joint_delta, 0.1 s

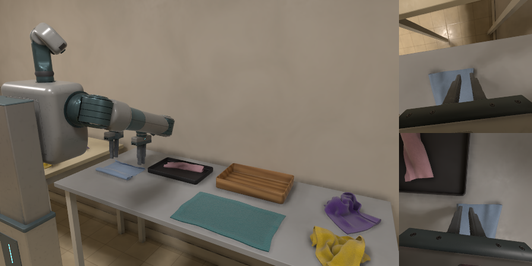R joints 70 4 -87 67 -104 86 -23, 634 45 860, -10 0 -99, -99 8 10, 20. L joints 81 37 -107 81 -90 71 -46, 642 278 855, -11 0 -99, 99 -1 -11, 27. Torso joints 796. Base. Camera -642 -1046 1532, 85 45 -28, 47 -88 1

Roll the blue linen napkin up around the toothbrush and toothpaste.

R504539501566498507526504 L507508498548485498542507 B500500500
